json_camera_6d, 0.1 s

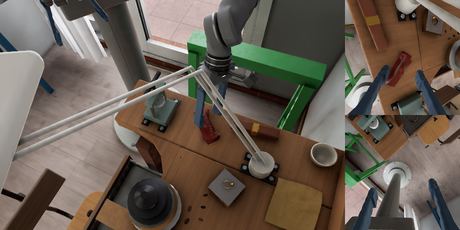R -247 -236 722, 12 47 87, -84 52 -17, 124. L 102 0 758, -5 77 64, -73 41 -54, 65. Camera 731, -11 -48 -87
{"right": {"position": [-0.247, -0.236, 0.722], "rotation": [0.533, 0.712, -0.456, -0.838, 0.518, -0.170], "gripper": 0.124}, "left": {"position": [0.102, 0.000, 0.758], "rotation": [0.679, 0.494, -0.543, -0.733, 0.410, -0.542], "gripper": 0.065}}

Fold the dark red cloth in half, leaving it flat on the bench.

{"right": {"position": [-0.247, -0.236, 0.722], "rotation": [0.533, 0.712, -0.457, -0.838, 0.518, -0.170], "gripper": 0.124}, "left": {"position": [0.102, 0.002, 0.756], "rotation": [0.538, 0.480, -0.692, -0.843, 0.314, -0.437], "gripper": 0.067}}
